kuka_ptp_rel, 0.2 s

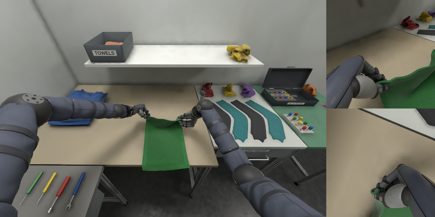R joints 37 13 -23 77 32 -82 123, 661 -110 94, 37 77 -52, 9 -59 -80, 0, tips 15 43 124, 22 52 126, 2 49 127, -12 47 121, -28 49 109. L joints 90 26 -133 70 57 4 84, 675 94 90, 2 -49 -87, -96 23 -14, 0, tips 16 -41 125, 22 -53 127, 5 -51 126, -12 -47 122, -28 -49 109. Torso joints 749. Base. Head 0 43. Camera 134 -1 666, 73 0 -68, 0 -100 0

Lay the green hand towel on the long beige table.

R: PTP_REL {A1 -1.67, A2 0.10, A3 0.78, A4 2.40, A5 -0.36, A6 -1.37, A7 2.80}
R: GRIP(0.5)
L: PTP_REL {A1 -11.43, A2 8.08, A3 20.02, A4 6.31, A5 -15.62, A6 -7.81, A7 -4.36}
